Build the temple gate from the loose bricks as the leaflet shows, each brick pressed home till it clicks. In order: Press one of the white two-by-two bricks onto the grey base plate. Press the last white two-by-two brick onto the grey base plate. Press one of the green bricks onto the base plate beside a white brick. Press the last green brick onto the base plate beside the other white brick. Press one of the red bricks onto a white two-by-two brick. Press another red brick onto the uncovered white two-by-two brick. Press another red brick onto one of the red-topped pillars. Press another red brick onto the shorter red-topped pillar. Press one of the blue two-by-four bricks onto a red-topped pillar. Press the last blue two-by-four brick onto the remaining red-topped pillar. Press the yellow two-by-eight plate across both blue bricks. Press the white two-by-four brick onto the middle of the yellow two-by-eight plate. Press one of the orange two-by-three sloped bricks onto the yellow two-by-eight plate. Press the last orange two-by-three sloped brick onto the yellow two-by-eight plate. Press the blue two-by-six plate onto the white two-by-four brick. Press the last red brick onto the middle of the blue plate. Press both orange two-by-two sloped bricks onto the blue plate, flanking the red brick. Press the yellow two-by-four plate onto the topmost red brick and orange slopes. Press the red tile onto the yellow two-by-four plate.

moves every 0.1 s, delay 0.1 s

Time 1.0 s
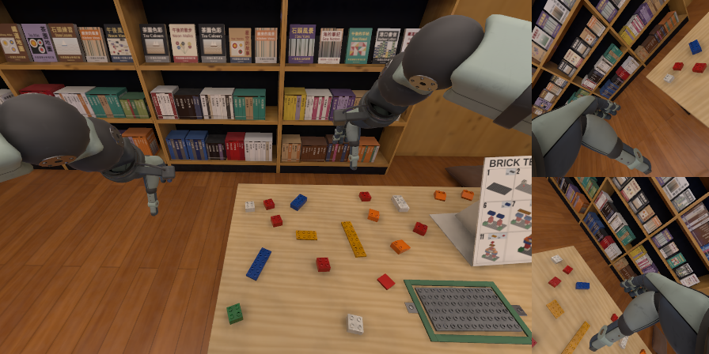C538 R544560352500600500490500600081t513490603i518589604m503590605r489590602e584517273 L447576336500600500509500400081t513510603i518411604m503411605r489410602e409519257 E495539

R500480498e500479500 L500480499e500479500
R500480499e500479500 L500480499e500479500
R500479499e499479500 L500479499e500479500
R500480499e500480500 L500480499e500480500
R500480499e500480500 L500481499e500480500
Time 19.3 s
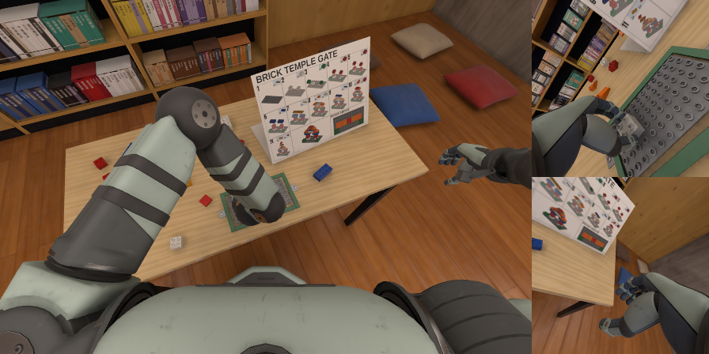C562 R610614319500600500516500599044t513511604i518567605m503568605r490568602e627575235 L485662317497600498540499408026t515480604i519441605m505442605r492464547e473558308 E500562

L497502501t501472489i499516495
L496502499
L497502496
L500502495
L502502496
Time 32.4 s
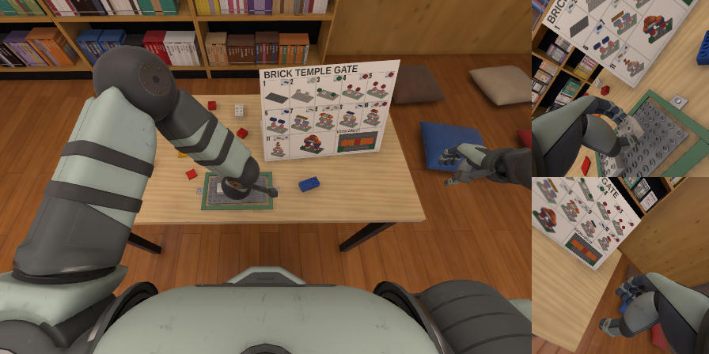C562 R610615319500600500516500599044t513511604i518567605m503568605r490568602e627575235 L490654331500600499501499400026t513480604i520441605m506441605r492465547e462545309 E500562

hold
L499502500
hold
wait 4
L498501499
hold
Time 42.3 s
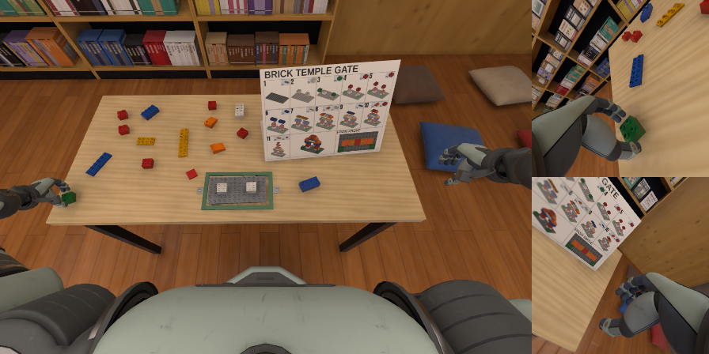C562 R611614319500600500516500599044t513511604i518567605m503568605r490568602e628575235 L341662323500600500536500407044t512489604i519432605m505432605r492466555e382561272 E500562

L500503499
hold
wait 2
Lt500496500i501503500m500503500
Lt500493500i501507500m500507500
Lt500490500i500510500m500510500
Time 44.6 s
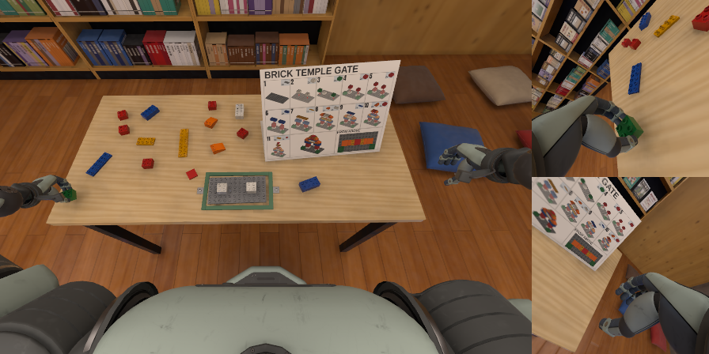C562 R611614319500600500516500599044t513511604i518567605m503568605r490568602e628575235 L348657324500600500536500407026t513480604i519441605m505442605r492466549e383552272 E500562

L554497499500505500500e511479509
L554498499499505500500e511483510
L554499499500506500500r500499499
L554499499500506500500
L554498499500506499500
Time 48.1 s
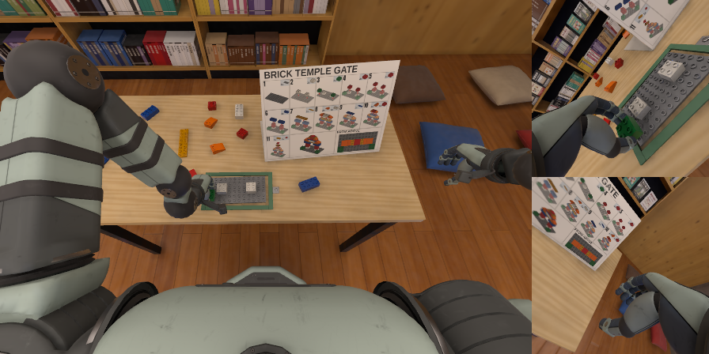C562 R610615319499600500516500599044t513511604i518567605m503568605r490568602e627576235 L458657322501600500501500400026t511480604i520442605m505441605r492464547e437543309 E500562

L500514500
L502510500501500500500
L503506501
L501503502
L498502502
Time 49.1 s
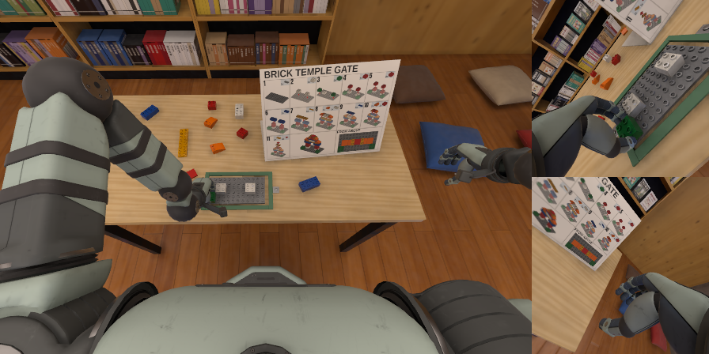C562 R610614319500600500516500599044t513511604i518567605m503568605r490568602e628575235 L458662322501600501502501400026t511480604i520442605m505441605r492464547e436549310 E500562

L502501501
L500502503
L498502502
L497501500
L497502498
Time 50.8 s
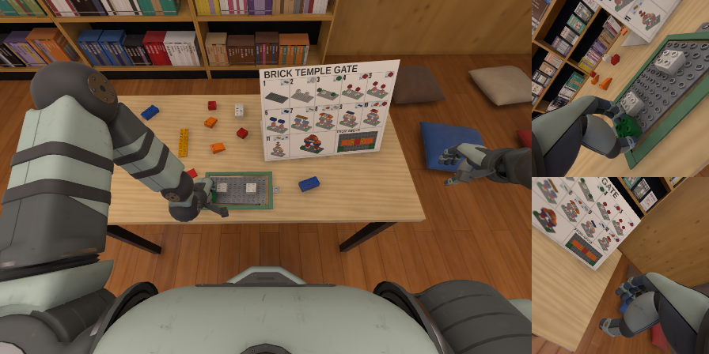C561 R610614319500600500516500599044t513511604i518567605m503568605r490568602e627575236 L458663323501600502501502400026t512480604i520442605m506442605r492464547e437550311 E500562

hold
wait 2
Ri500501500
Rt500495501i501507501m500503501r500495499
Rt500488501i501513501m501510501r500480490
Rt500482499i502518499m501517500r502467470
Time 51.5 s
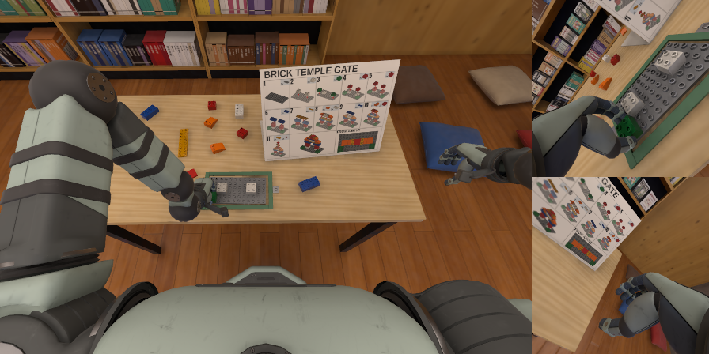C561 R610614319500600500516500599047t513510605i518569606m503568605r490567602e628575235 L458663323501600502501502400026t512480604i520442605m506441605r492464547e437550311 E500562

Rt500484498m502518500r502473462
Ri501508498m501513499r502486465
Ri501504499
hold
Ri500501500r500500497
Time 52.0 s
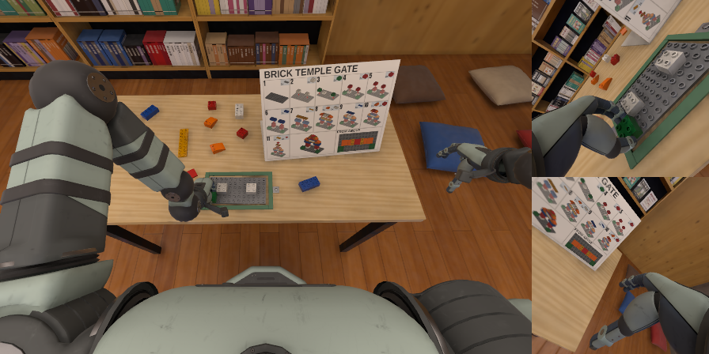C561 R610614319500600500516500599081t513490603i520588604m505589605r492534558e628575235 L458663323501600502501502400026t512480604i520442605m506441605r492464547e437550311 E500562

hold
R494504500500499500500t500507501i500494501m500496500 L500504498t502485497i499507499m499507498
R485509501500496500500t500511501i500490501m500493500 L500503498t500501500i500501500m500501500
R474516503500491500500t500511501i500488501m500490500 Li500499500m500499500
R465522505500485500500t500510500i500489500m500489500 L499502498
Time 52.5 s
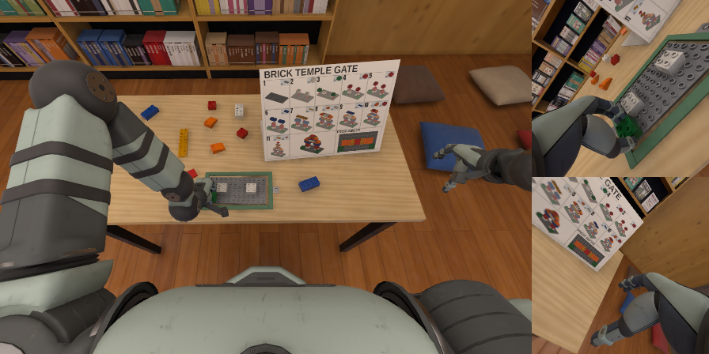C562 R608616319499600500514500599077t513496604i520583605m505586605r492534556e628575236 L458663323501600502501502400027t512481604i520441605m506441605r492464547e437550311 E500562

R459526505500482500500t500510500i500490500m500489500 L499501498t501500500i500499500m500499500
R457527505500481500500t500505500i500491500m500489500 Lt500501500i500499500m500499500
R457526505500480500500t500506500i500496500m500495500 L499495499t500505500i500495500m500495500
R458526505501480500500i500497500m500495500 L497486499t500509500i500491500m500492500r500501504
R463523504501484500500t500505500m500499500 L490477499t501506500i500493500m500494500r500503505
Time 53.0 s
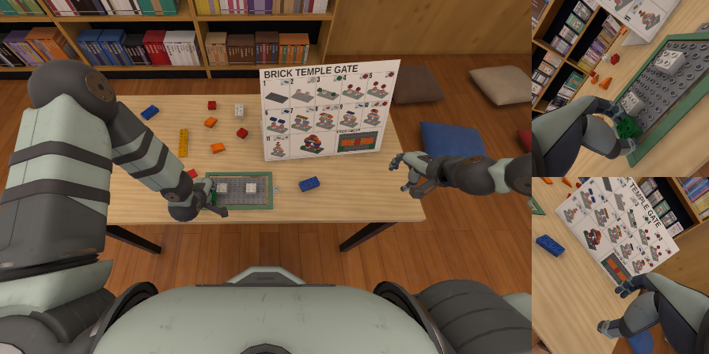C562 R587629322500600499482501598049t513508605i520569606m505571605r492534556e628568243 L458662323501600501501501400033t512483604i520438605m506438605r492464547e437549310 E500562

R471518502501490500500t500513498i500494499m500494499r500500498 L478471497500499500500i500497500r500502506
R481511501501495501500t500501500i500500499m500498500r500501500 L467469496499498500500m499500500r500501504
R491505500500498501500i500501500r500500501 L461471495499497500500r500500503
Rr500500501 L459473495500497499500r500500502
Rt500497500 L458475496500497499500
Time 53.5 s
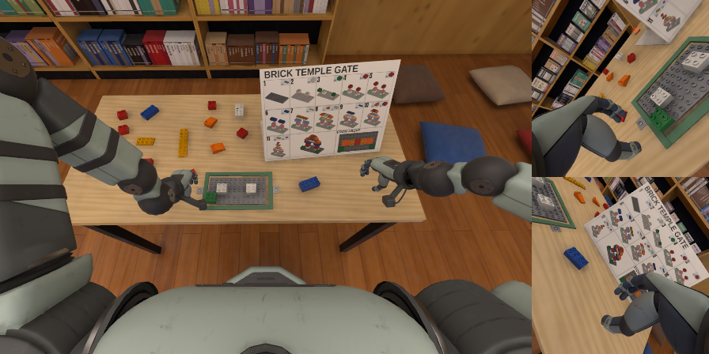C562 R574637324500600500466500594040t513514604i520566605m505567605r492534555e627560254 L445647322501600501504501400044t513489604i520432605m505432605r492466554e423533301 E500562

L457475496499496500500r500500501
L457475496499496500500
L458475495499497500500
L458475495500497500500e481480454
L458474496500496500500
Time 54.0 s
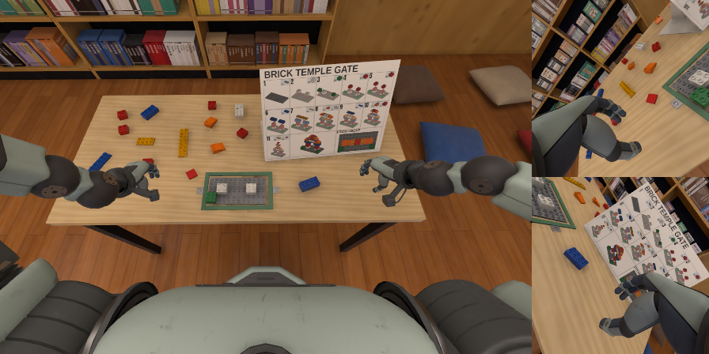C562 R574637324500600500466500594044t513511604i520568605m505567605r492534556e627560255 L422633320501600500510500401044t513489604i520432605m505433605r492466555e403520277 E500562

L457475496499496501500e507476472
L457475497499497501500e522474488
L459476497500497501500e527477498
L466479497500497500500e524484503
L475485497e517491505
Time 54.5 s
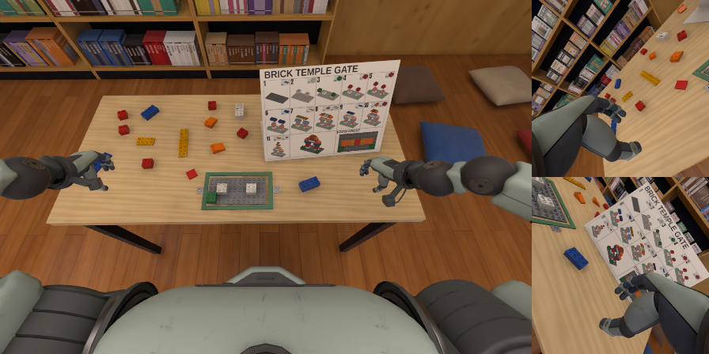C562 R574637324500600500466500594044t513511604i520568605m505567605r492534556e627560255 L399619318501600500516499401044t513489604i520432605m505433605r492466555e407508265 E500562

L484492498e510496505
hold
hold
hold
L500500499
hold
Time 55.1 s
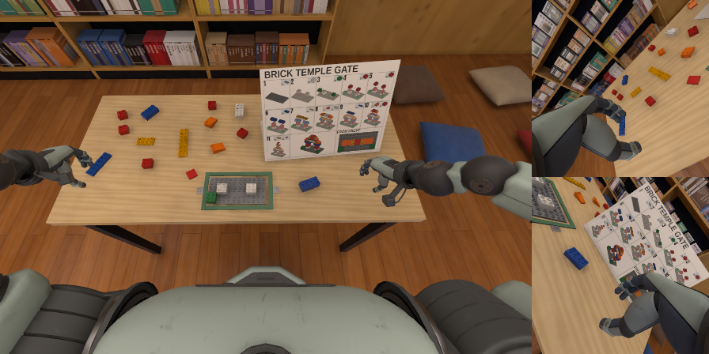C562 R574637324500600500466500594044t513511604i520568605m505567605r492534556e627560255 L392614318501600499518499402044t513489604i520432605m505433605r492466555e412506266 E500562

B499498502
L500501499 B498493504
B496487508
B495482511
B493478515
R501501499 B492473518
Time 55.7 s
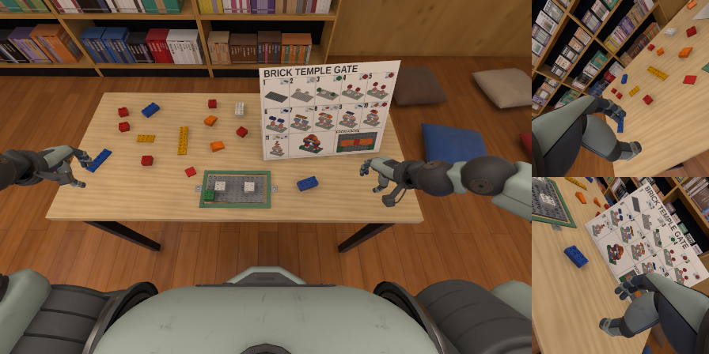C562 R574636324500600500466500594044t513511604i520568605m505567605r492534556e628560255 L392614318501600499518499402044t513489604i520432605m505433605r492466555e413506265 E500562

B491468521
B490463523
B488458526
B487454529
B487451532
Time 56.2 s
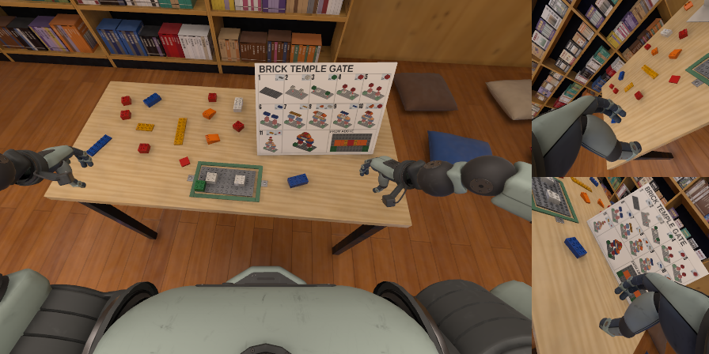C562 R574637324500600500466500594044t513511604i520568605m505567605r492534556e627560254 L392614318501600499518499402044t513489604i520432605m505433605r492466555e412506266 E500562

B486447534
B485443537
B484440539
B483438540
B482435542
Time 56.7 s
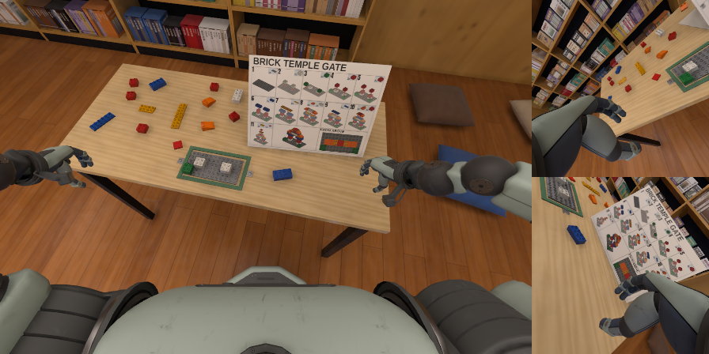C562 R574637324500600500466500594044t513511604i520568605m505567605r492534556e627560255 L392614318501600499518499402044t513489604i520432605m505433605r492466555e412506266 E500562

B482433543
B482431544
B482429545
B481428547
B481428547
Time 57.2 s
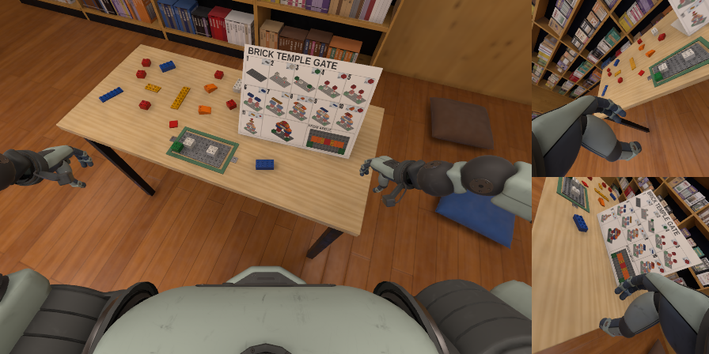C562 R574637324500600500466500594044t513511604i520568605m505567605r492534556e627560255 L392614318501600499518499402044t513489604i520432605m505433605r492466555e412506266 E500562

B481427547
B481427546
B481428546
B481429546
B482429546
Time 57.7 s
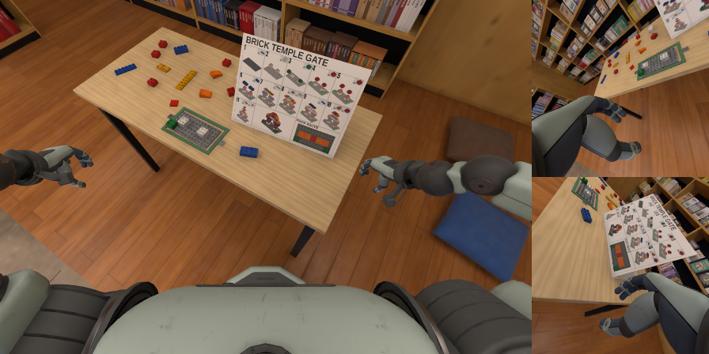C561 R574637324500600500466500594044t513511604i520568605m505567605r492534556e627560255 L392614318501600499518499402044t513489604i520432605m505433605r492466555e412506266 E500562

B482431544
B482433543
B482435542
B483438540
B484441538
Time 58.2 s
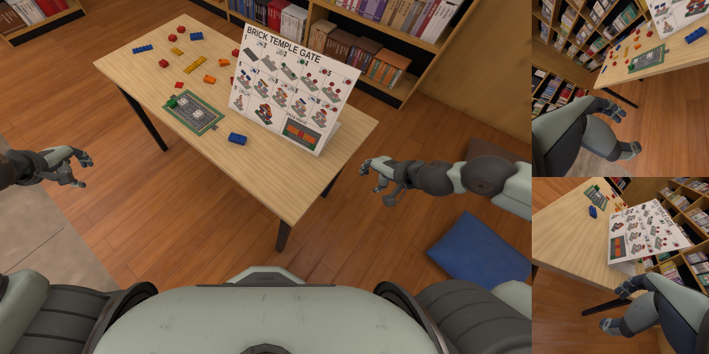C562 R574637324500600500466500594044t513511604i520568605m505567605r492534556e627560255 L392614318501600499518499402044t513489604i520432605m505433605r492466555e412506266 E500562

B485444536
B486447534
B487451531
B488456529
B488460526
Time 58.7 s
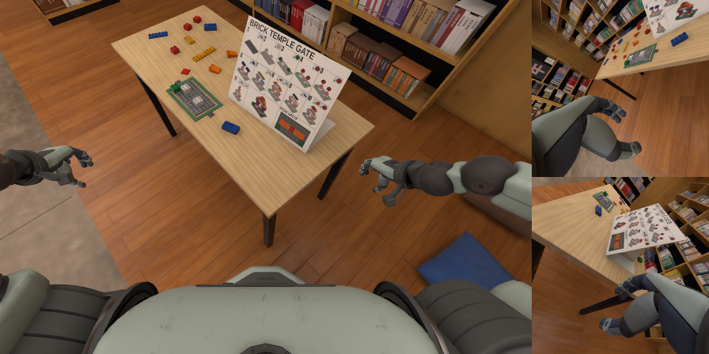C561 R574637324500600500466500594044t513511604i520568605m505567605r492534556e627560255 L392614318501600499518499402044t513489604i520432605m505433605r492466555e412506266 E500562

B489464523
B491468520
B493473517
B494479514
B495484511
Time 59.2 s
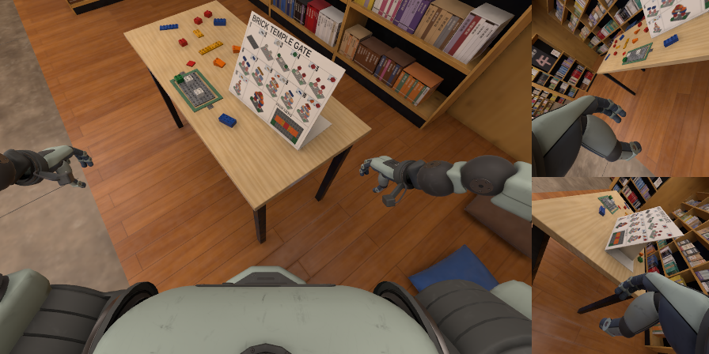C561 R574637324500600500466500594044t513511604i520568605m505567605r492534556e626560255 L392614318501600499518499402044t513489604i520432605m505433605r492466555e412506266 E500562

B496488508
hold
B500497502
B504493506
B509485513
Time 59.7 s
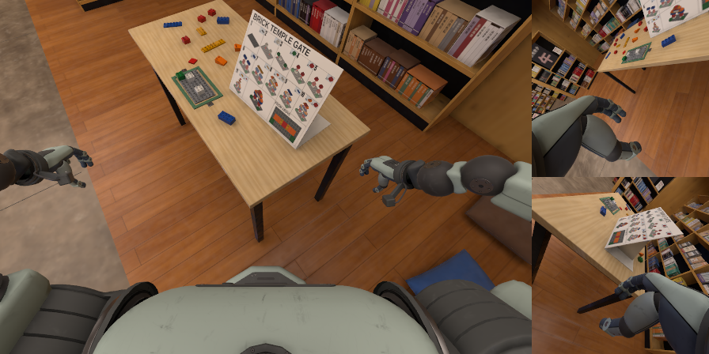C561 R574637324500600500466500594044t513511604i520568605m505567605r492534556e627560255 L392614318501600499518499402044t513489604i520432605m505433605r492466555e412506266 E500562

B514477520
B518470526
B523463532
B527457537
B530452542
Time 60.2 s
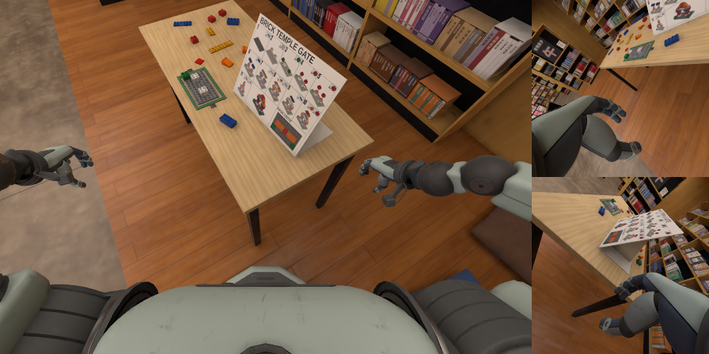C561 R574636324500600500466500594044t513511604i520568605m505567605r492534556e627560255 L392614318501600499518499402044t513489604i520432605m505433605r492466555e412506267 E500562

B533448546
B536444549
B537442551
B538441552
B538441552
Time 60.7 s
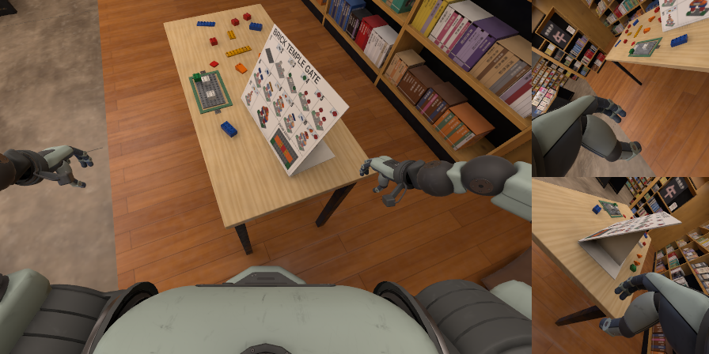C562 R574637324500600500466500594044t513511604i520568605m505567605r492534556e627560255 L392614318501600499518499402044t513489604i520432605m505433605r492466555e412506266 E500562

B537443551
B535445549
B533448546
B530452542
B527458537
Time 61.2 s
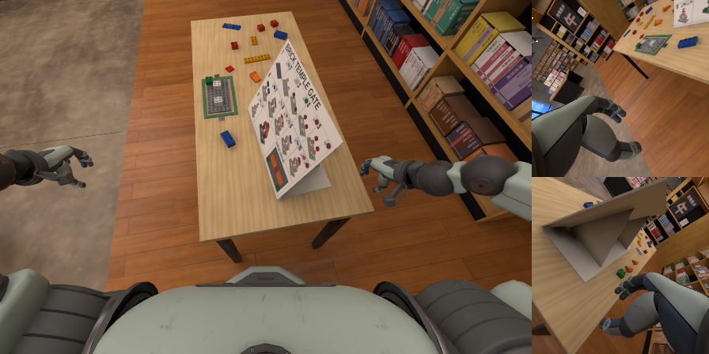C562 R574637324500600500466500594044t513511604i520568605m505567605r492534556e627560255 L392614318501600499518499402044t513489604i520432605m505433605r492466555e412506266 E500562

B523464532
B518470526
B513478519
B508486512
B504494506
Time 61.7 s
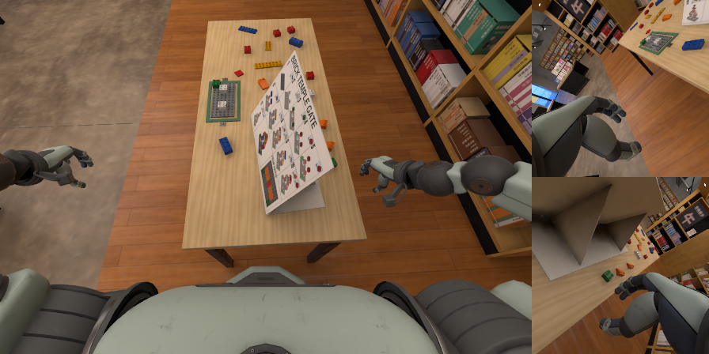C562 R574637324500600500466500594044t513511604i520568605m505567605r492534556e626560254 L392614317501600499518499402044t513489604i520432605m505433605r492466555e411506266 E500562

hold
hold
hold
hold
R496505507
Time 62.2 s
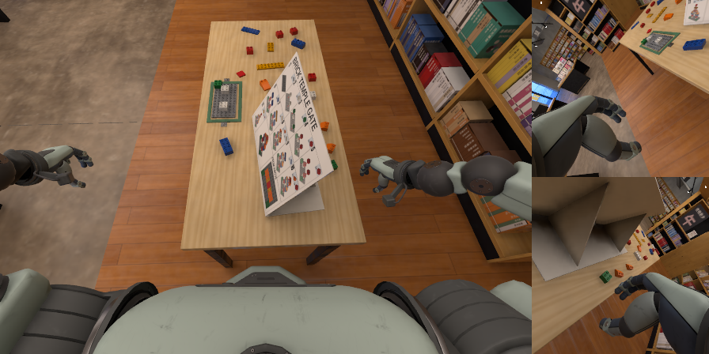C562 R574637324500600500466500594044t513511604i520568605m505567605r492534556e627560255 L392614318501600499518499402044t513489604i520432605m505433605r492466555e412506266 E500562

R490509516
R484513525
R480516533
R478519537
R477520537
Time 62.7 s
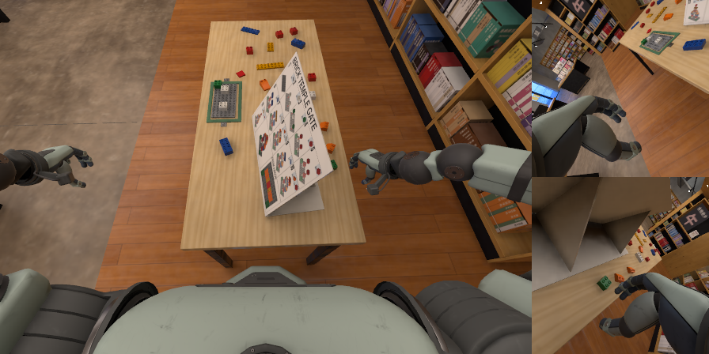C562 R569642334500600499466501594044t513511604i520568605m505567605r492534556e620554272 L392614318501600499518499402044t513489604i520432605m505433605r492466555e412506266 E500562

R478520535501501501500
R480519531
R486517522
R492514513
R497508505
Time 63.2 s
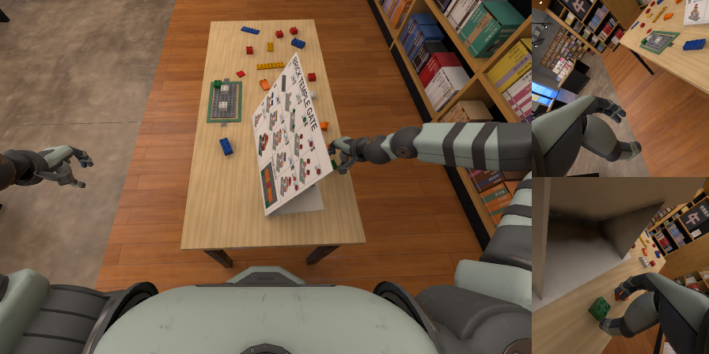C562 R558652352500600499467501594044t513511604i520568605m505567605r492534556e605557293 L392614318501600499518499402044t513489604i520432605m505433605r492466555e412506266 E500562

hold
hold
hold
hold
R502507500
R504514500e500510501
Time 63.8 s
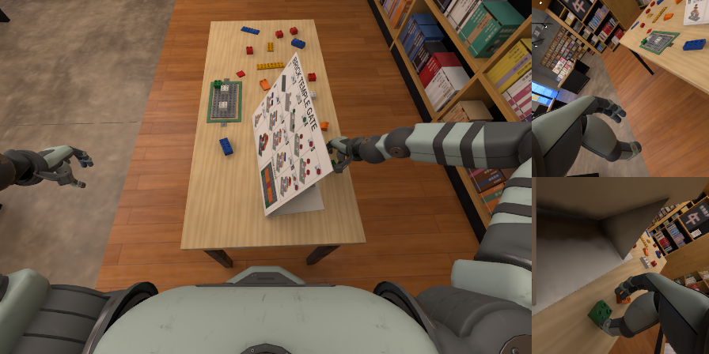C562 R557653353500600500467500594044t513511604i520568605m505567605r492534556e603558294 L392614318501600499518499402044t513489604i520432605m505433605r492466555e412506266 E500562

R504519499e500514501
R503519499501501499500
R501516499
R500511499500500500500
R500506499
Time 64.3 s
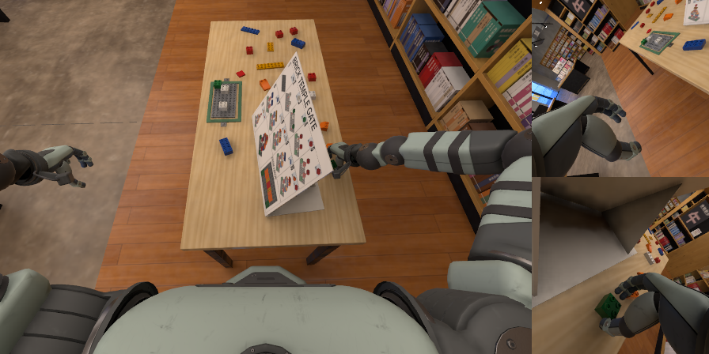C562 R559662353501600500467500595044t513511604i520568605m505567605r492534556e602564296 L392614318501600499518499402044t513489604i520432605m505433605r492466555e412505266 E500562

hold
hold
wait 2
Rt500504500i500496500m500497500
Rt500507500i500493500m500493500
Rt500510500i500490500m500490500
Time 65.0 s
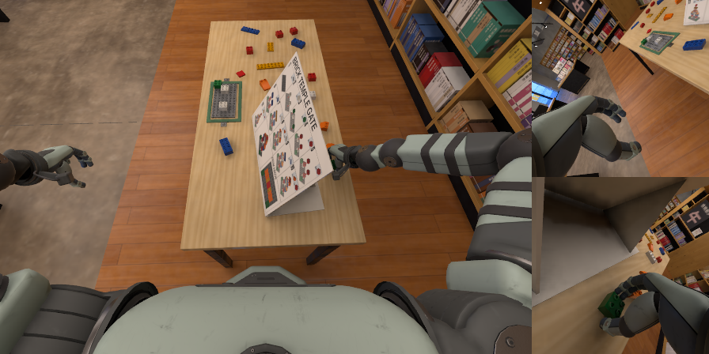C562 R559663353500600500467500594041t513513604i520566605m505566605r492534556e602565296 L392614318501600499518499402044t513489604i520432605m505433605r492466555e412505266 E500562

Rt500511500i500489500m500489500
Rt500503500i500498500m500499500
Rt501512497i499496498m500496498r500500498
Rt502522493i499492497m500492496
Rt502524492i498488497m500489496r500500497
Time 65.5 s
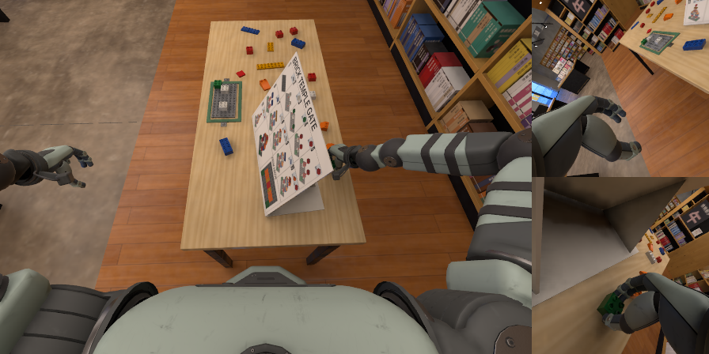C562 R559663353500600500467500594027t513519604i520559605m505559605r492534555e602564296 L392614318501600499518499402044t513489604i520432605m505433605r492466555e412505266 E500562

Rt502524492i498486497m500487496
Rm499487495r500500498
Ri499486496r500500498
Rr500500498
hold
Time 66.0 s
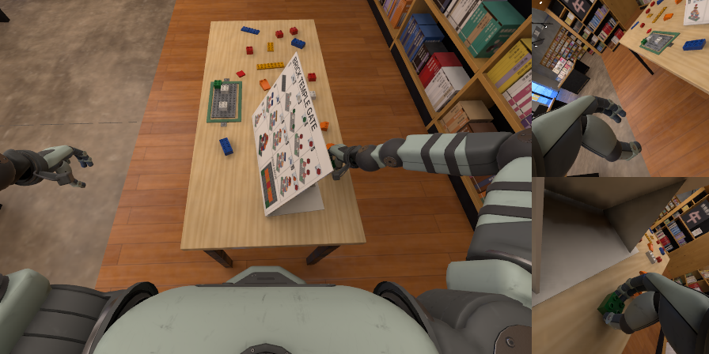C562 R559663353500600500467500594026t513520604i520559605m505559605r492534551e602565296 L392614318501600499518499402044t513489604i520432605m505433605r492466555e412505266 E500562

R501496499m500488496r500500498
R501488499
R506480493500501500500
R513474485500503500500r500501498
R521473476500504500500
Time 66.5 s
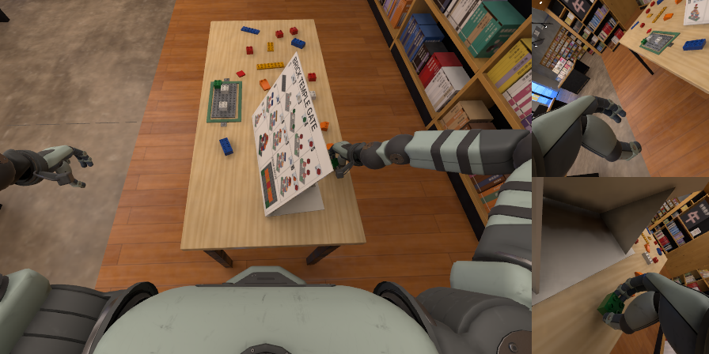C562 R561657351500600500468500595026t513520604i520559605m505559605r492534549e604561294 L392614317501600499518499402044t513489604i520432605m505433605r492466555e412505266 E500562

R527476469500505500500
R529480467500506500500
R527482468500506500500r500501499e530500452
R523486472500504500500e524504456
R517491479500503500500e516505466
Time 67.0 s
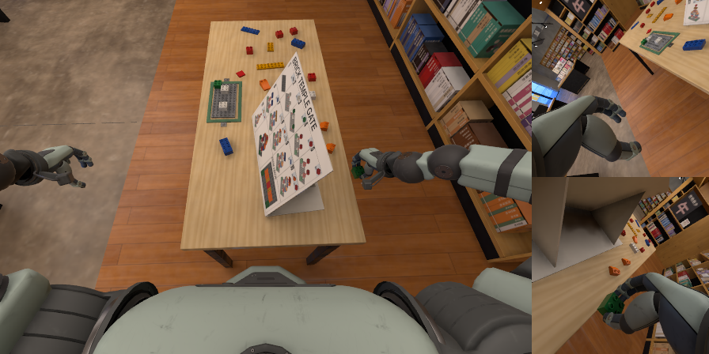C562 R574645336500600501478499597026t513520604i520558605m505559605r492535547e620556274 L392614318501600499518499402044t513489604i520432605m505433605r492466555e412506266 E500562

R510495488
R504498495
hold
hold
hold
B498502498
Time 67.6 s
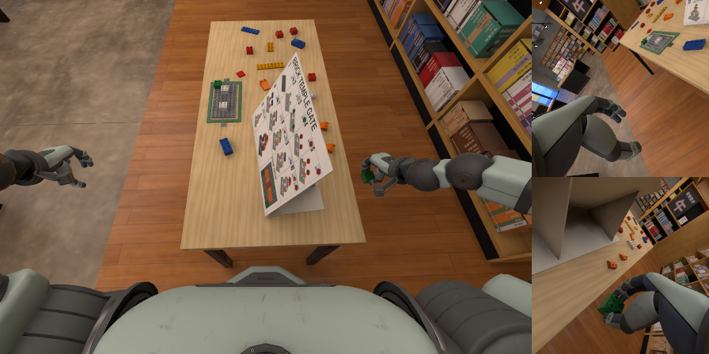C562 R578643331500600501479499598026t513520604i520558605m505559605r492536547e624558263 L392614318501600499518499402044t513489604i520432605m505433605r492466555e412506266 E500562

B492507490
B483514479
B474522469
B466529460
B460535452
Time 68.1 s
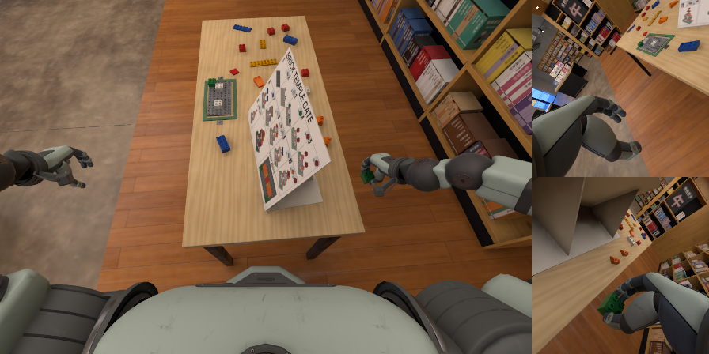C562 R577643331500600500479500598026t513520604i520558605m505559605r492536547e624557263 L392614317501600499518499402044t513489604i520432605m505433605r492466555e411505265 E500562

B456540446
B453543442
B452544439
B452544439
B453543442
